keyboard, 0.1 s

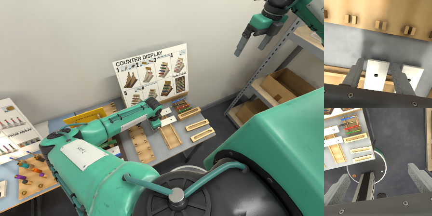R 353 325 494, 0 100 0, 92 0 39, 110. L -13 773 380, 1 100 0, -44 0 90, 52. Base. Camera 1580, 4 83 55, 100 -5 0

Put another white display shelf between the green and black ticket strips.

L> x16
